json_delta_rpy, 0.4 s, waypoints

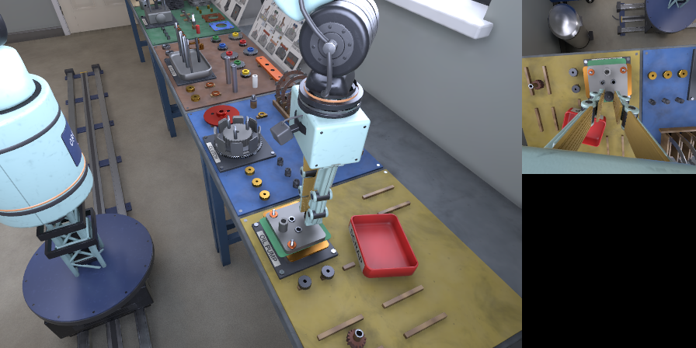R 602 -597 88, 0 0 -100, 19 98 0, 23. Camera 344 -944 584, 29 66 -69, 92 -40 0

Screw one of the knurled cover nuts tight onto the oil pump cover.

{"arm": {"position": {"x": 0.0, "y": 0.1, "z": 0.0}, "rotation": {"roll": 0.0, "pitch": 0.1, "yaw": 0.3}, "grip": 0.22}}
